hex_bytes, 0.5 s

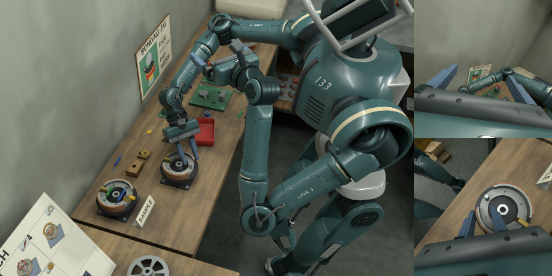R -51 1006 937, 28 82 -49, -87 0 -50, 33. L 23 590 922, -49 7 87, 87 -2 49, 110. Base. Camera 1888, 0 70 72, 100 0 0

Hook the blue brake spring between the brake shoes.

8E38156A078F8138AFB22800800800800800800000800800800
